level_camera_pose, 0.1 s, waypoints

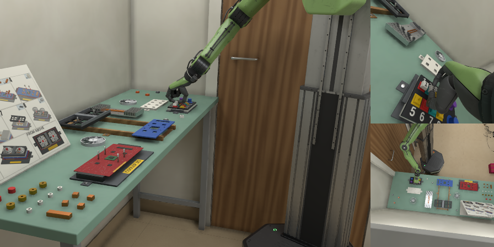R -28 425 1780, 0 99 16, -94 -6 34, 6, tips 17 32 107, 18 60 108, 7 45 63, -10 43 55. Base. Camera 454, 1 28 96, 100 -3 0
R493606695500599516406494534006t500500500i500500500m500500500r500500500 B500500500

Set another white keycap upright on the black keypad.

R493606695499599516406494534007t500498500i500502500 B499500500
